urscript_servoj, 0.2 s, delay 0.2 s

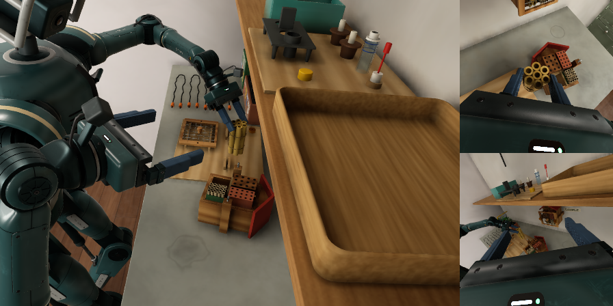R joints 23 56 49 128 -74 84 6, 341 -332 505, 78 62 -13, 61 -79 -7, 110. L joints 93 55 -93 110 -96 45 10, 532 127 242, 48 -52 -71, -75 -66 -1, 50. Torso joints 408. Base. Camera 352 -792 822, 14 79 -60, 99 -10 11
servoj([0.3938, 0.9706, 0.8542, 2.2328, -1.2977, 1.4662, 0.1067]) # right
rq_move(0) # right
servoj([1.6255, 0.9555, -1.6206, 1.9203, -1.6778, 0.7776, 0.1708]) # left
rq_move(138) # left
set_torso([0.408])
set_base([0.000, 0.000, 0.0000])

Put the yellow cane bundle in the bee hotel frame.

servoj([0.3985, 0.9781, 0.8504, 2.2289, -1.2957, 1.4636, 0.1095]) # right
servoj([1.6755, 0.8124, -1.5933, 1.9762, -1.6012, 0.8056, 0.1457]) # left
rq_move(161) # left
set_torso([0.406])
